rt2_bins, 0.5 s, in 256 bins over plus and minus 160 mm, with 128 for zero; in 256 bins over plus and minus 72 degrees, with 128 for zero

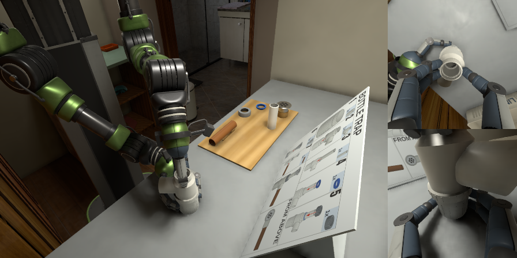R 526 107 25, 95 -9 -30, -9 -100 -1, 49, tips 0 -33 145, 12 33 146, -12 33 146. L 534 105 132, 1 -1 -100, 91 -42 1, 34, tips 0 25 145, 12 -27 147, -12 -26 147. Base. Camera 890 -50 544, -70 40 -59, 55 83 -10

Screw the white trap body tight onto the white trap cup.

0 128 128 128 128 128 128 185 128 128 128 128 128 128 128 128 128 127 128 128 128 129 59 218 128 123 126 128 133 127 128 133 127 128 128 128
